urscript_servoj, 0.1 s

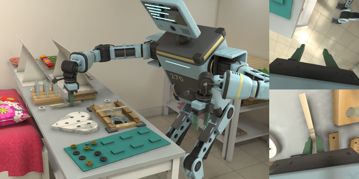R joints 116 47 -85 71 -95 88 -141, 619 -383 23, 0 -1 -100, -26 -97 1, 13. L joints 118 77 -80 132 92 -94 -35, 385 335 87, 0 0 -100, -100 1 0, 62. Torso joints 304. Base. Camera 1507 1114 727, -63 -69 -34, -75 67 3
servoj([2.0213, 0.8243, -1.4809, 1.2385, -1.6631, 1.5372, -2.4668]) # right
rq_move(225) # right
servoj([2.0560, 1.3416, -1.3974, 2.3026, 1.6053, -1.6385, -0.6168]) # left
rq_move(112) # left
set_torso([0.304])
set_base([0.000, 0.000, 0.0000])

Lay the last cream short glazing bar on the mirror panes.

servoj([2.0670, 0.8291, -1.4653, 1.2482, -1.6494, 1.5943, -2.4631]) # right
rq_move(255) # right
rq_move(113) # left
set_base([0.000, 0.000, -0.0001])
